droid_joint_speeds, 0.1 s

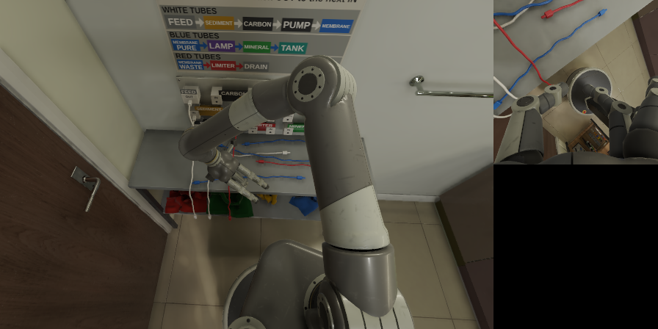R joints -26 63 46 102 137 -83 58, 373 367 953, 18 -38 -91, -32 -89 32, 26, tips 0 -26 176, 30 124 157, 0 24 178, -30 125 157. Torso joints 926. Base. Head 22 60. Camera 2 182 1779, 47 19 -86, 37 -93 0

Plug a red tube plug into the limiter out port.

[0.16, 0.03, -0.02, 0.03, 0.26, 0.25, 0.26, 0.83, 0.000, 0.000, 0.000, 0.000, 0.000, 0.000, 0.000, 0.000, 0.000, 0.000, 0.000, 0.000, 0.000, 0.000, 0.000, 0.00, 0.00, 0.00]
